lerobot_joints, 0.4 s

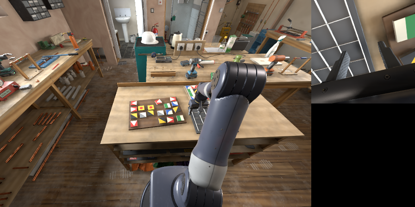R joints 16 38 87 0 55 -18, 502 -130 66, 0 -1 -100, -4 100 -1, 58. Torso joints 508. Base. Camera 21 153 674, 69 -1 -72, -1 -100 0
{"j1.pos": 16.3, "j2.pos": 38.1, "j3.pos": 87.0, "j4.pos": -0.5, "j5.pos": 54.6, "j6.pos": -18.2, "grip.pos": 53, "t1.pos": 507.9, "forward.pos": 0.0, "left.pos": 0.0, "turn_left.pos": 0.0}

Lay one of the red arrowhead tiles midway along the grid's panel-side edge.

{"j1.pos": 4.4, "j2.pos": 39.5, "j3.pos": 84.1, "j4.pos": 0.1, "j5.pos": 56.3, "j6.pos": -7.2, "grip.pos": 53, "t1.pos": 507.8, "forward.pos": -0.2, "left.pos": -0.2, "turn_left.pos": 0.0}
